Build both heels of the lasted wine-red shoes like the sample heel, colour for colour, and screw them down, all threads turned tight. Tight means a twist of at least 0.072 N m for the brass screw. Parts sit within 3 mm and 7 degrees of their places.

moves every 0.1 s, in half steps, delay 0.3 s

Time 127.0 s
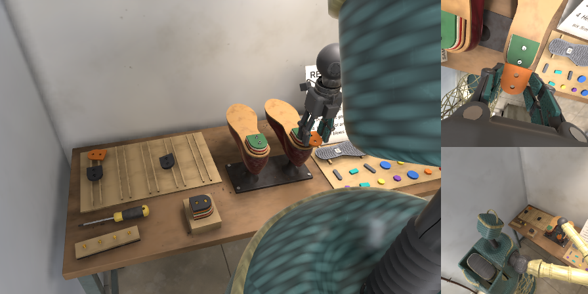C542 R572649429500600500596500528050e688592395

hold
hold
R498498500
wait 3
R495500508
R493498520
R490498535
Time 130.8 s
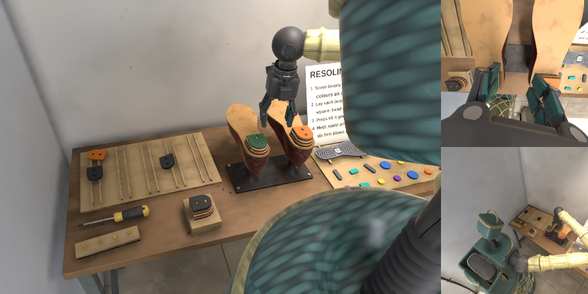C542 R543646443500600499600500502064e660578416

R393500509500530502500e398478533
R393504509502530500500e396486531
R393508509502530500500
R395514509502530502500
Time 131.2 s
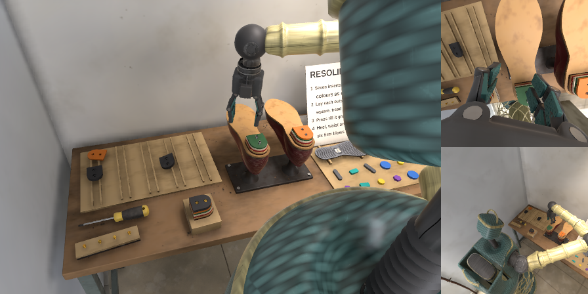C542 R519646445500600499598500479064e637572426

R395518507502530502500e399498517
R397524507502530502500e399506515
R397530509502530502500e397512513
R399534509502530502500e397514509
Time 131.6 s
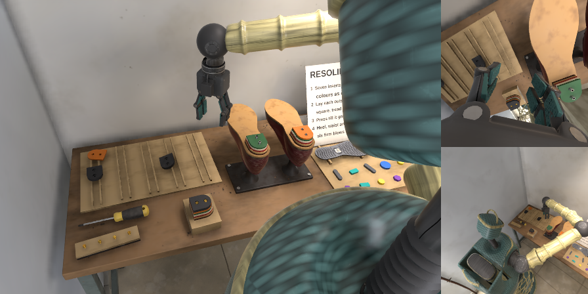C542 R496648447501600499590499457064e613569432

R401538509502530500500e398514503
R401538509502530500500e396522501
R399540507502530502500
R401540509502530502500
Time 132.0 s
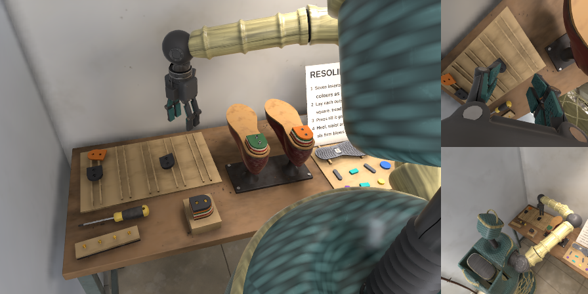C542 R473654448500600499578499438064e590571434

R401538509502530502500e403528487
R401538509502528502500e401536485
R401540509502530502500e399542481
R399540509502530500500e398538471
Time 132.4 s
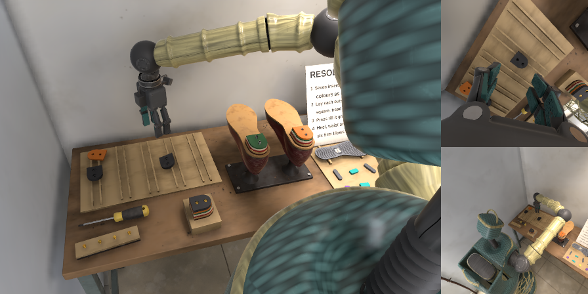C542 R451663450501600499562499421064e567576433

R401540507502530500500e394544467
R401538509504530502500e400544461
R403538509504528502500e397550455
R409536510502526502500e397552449
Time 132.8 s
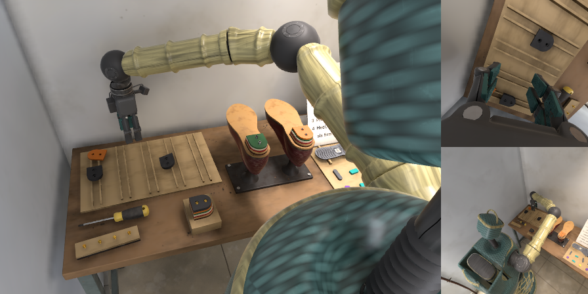C542 R429672451501600499543499410064e543585429

R419536509502526502500e407556448
R437538506504524500500e427554451
R458542505504520500500
R478540506504516502500
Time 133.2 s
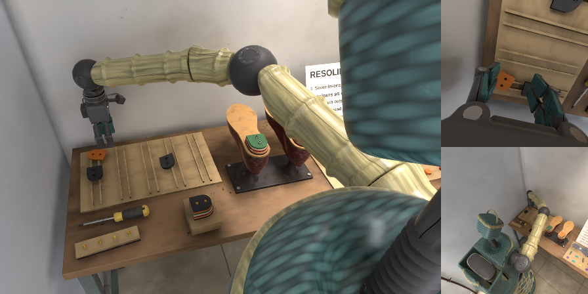C542 R407680453500600499522499402064e520596418

R490538503502512502500
R498526504502508500500
R500516502502504500500
R502508500
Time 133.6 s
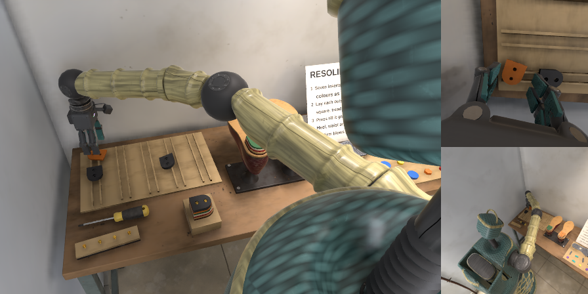C542 R397689453500600499506499400064e507607409

hold
hold
hold
R500504500500502500500
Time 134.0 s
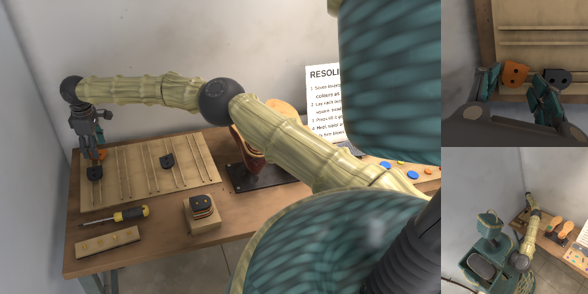C542 R397693454500600500503500400064e506609408

R500510500
R500518500
R500522500
R500518500
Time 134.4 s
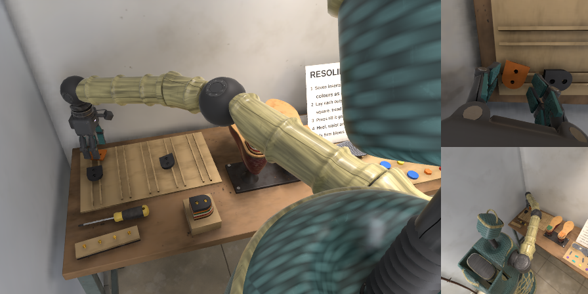C542 R397693454500600500502500400064e506609408

R500510500
R500504500
hold
hold
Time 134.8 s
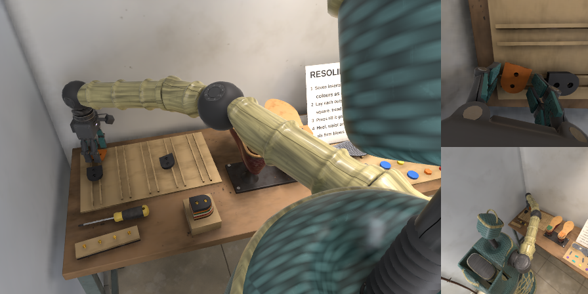C542 R397698454500600500502500400064e505612408

R502500500500500500482
hold
hold
hold
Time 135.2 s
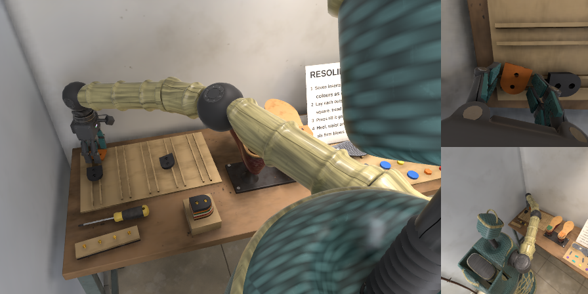C542 R397698454500600500502500400064e505612407

R498498498
R498490498500500500493
R502478500500500500504
R510462499500498500500
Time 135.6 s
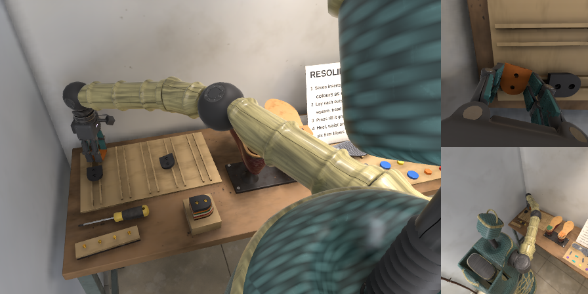C542 R397698454500600500502500400050e505612408

R518450495500494500500e534460526
R535454490498486500500e552454538
R553462488498480500500e571452549
R569464483498474500500
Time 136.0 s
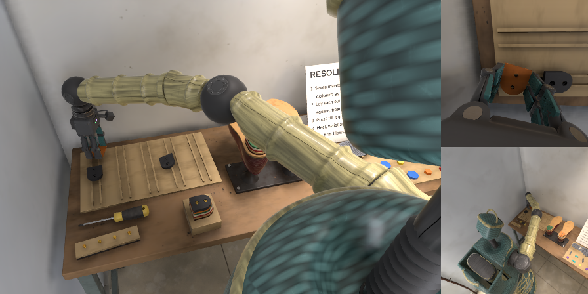C542 R398692453500600501503501400050e507608409

R582464478498468498500
R590460476498466498500
R592462474496464498500e601450541
R594462476496464500500e602462539
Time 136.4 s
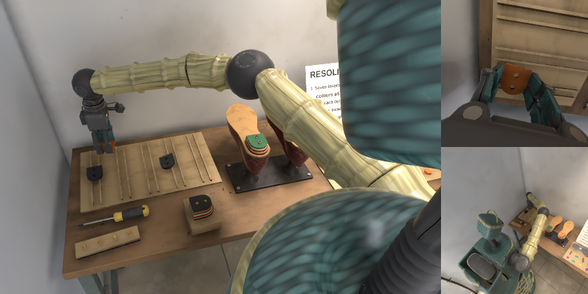C542 R410684450499600501520501402050e522597419

R592462478496464498500e598460529
R592460476498464498500e595464524
R590460474498464498500
R592462474498464498500
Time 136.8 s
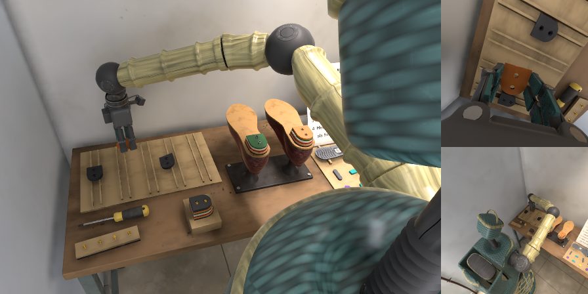C542 R431675445499600501545501411050e544585429

R592462476498464498500e594470510
R592462476498464498500e598476509
R592460476498464498500e596482507
R592460474496464498500
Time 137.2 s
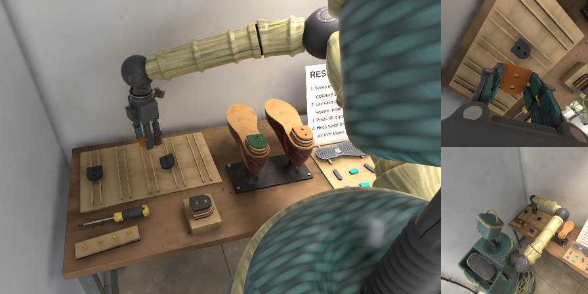C542 R451667440499600501568501426050e565576433

R592462476498464498500
R590462476498464498500e593486494
R592462476498464498500e597488491
R594468476498466498500e595492488
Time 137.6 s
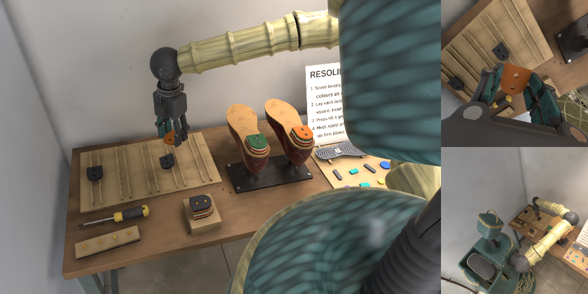C542 R471658435499600501585501448050e586571434

R594472474498464498500e597500487
R594480474498464498500
R594488474498464498500
R594492474498464498500e598510477
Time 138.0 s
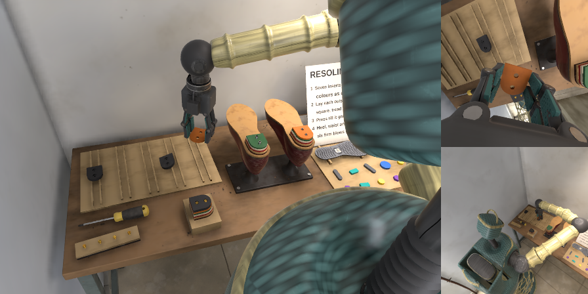C542 R491650430499600501596501472050e608568432

R592498476498466498500e594522476
R584504478498468498500
R576506479498472500500
R565504482498476500500
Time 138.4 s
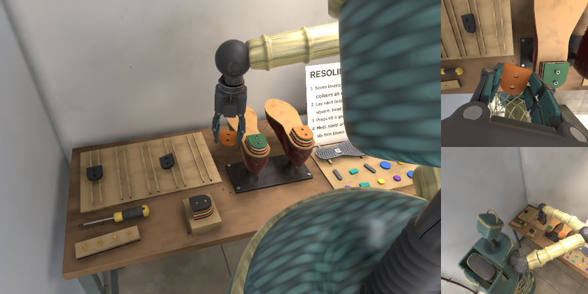C542 R512648424499600501600501499050e629569428

R555504486500480498500
R543504489500484498500
R533502490498488498500e535514486
R523502492498492498500e525512492
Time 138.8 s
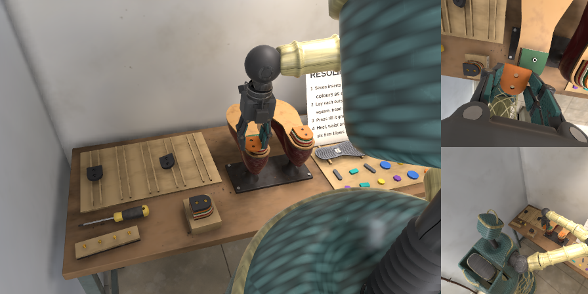C542 R528648420499600500598501519050e647574422

R512502497500494500500e512508495
R504500498
hold
hold
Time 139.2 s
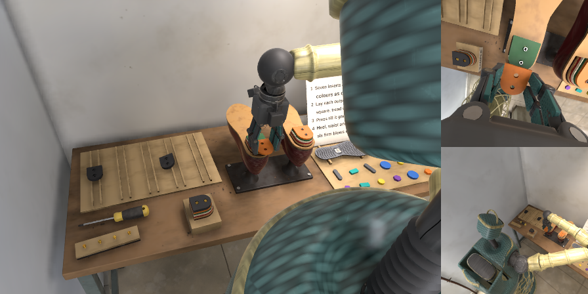C542 R535649419500600500596500527050e655576419

hold
R497500510
R495500520
R490500535500502500500
R487498547
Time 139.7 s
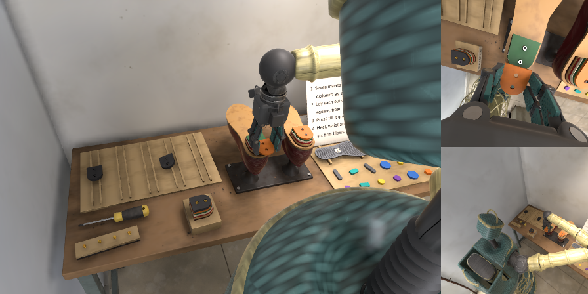C542 R536649419500600500596500528050e656577418

R487500543e485504509
R490502531e489506507
R495508518e492506505
R498512506
